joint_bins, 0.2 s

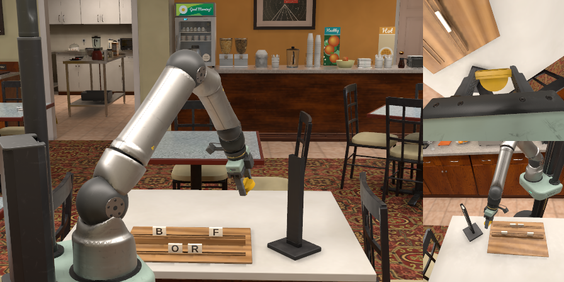R joints -14 37 21 95 -32 28 -77, 602 306 201, 37 17 -91, 68 62 39, 61. Torso joints 577. Base. Camera -280 -1152 729, 45 87 -22, 89 -46 -1

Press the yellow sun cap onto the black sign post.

119 118 114 133 107 123 127 115 128 128 128 128
